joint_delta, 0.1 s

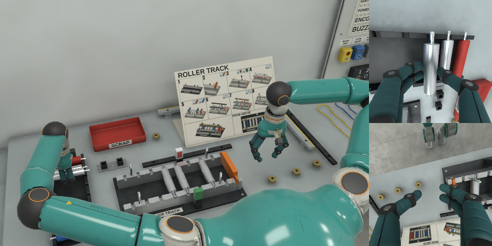R joints 124 76 -70 129 117 -92 3, 358 -155 172, 0 1 -100, 17 98 1, 35, tips 0 -26 145, 12 26 146, -12 26 146. L joints 97 91 -76 83 -83 70 14, 584 471 63, 26 0 -97, 96 -2 26, 22, tips 0 20 145, 12 -20 146, -12 -19 147. Torso joints 407. Base. Camera -404 377 1003, 75 -25 -62, -31 -95 0

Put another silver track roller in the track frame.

Rt500499500i500499500m500499500 L530523528556518547457485t500485495i500512496m500513496 B500500500
